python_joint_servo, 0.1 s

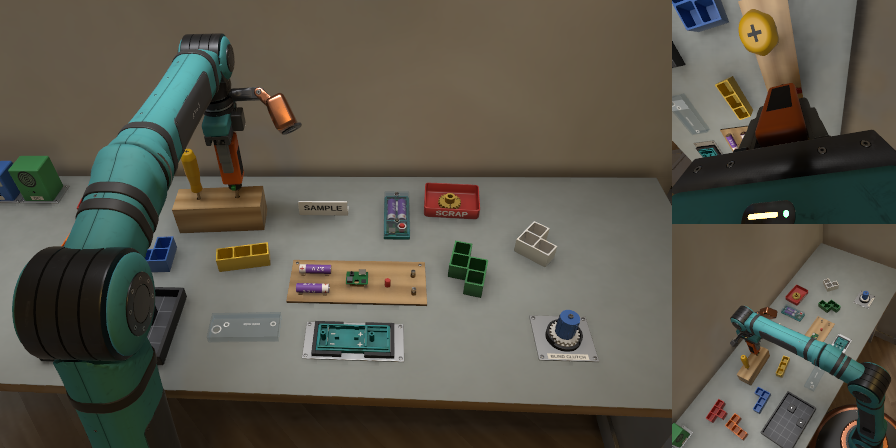R joints -76 5 89 0 86 87, 215 631 170, 0 0 -100, 18 98 0, 42. Base. Camera 308 -332 846, 9 73 -68, 98 -17 -5
arm.servo_j([-1.332, 0.086, 1.552, -0.002, 1.501, 1.510])
arm.gripper.move(0.042)
base.move(0.000, 0.000, 0.000)

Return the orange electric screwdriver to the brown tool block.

arm.servo_j([-1.336, 0.082, 1.556, -0.010, 1.494, 1.514])
arm.gripper.move(0.072)
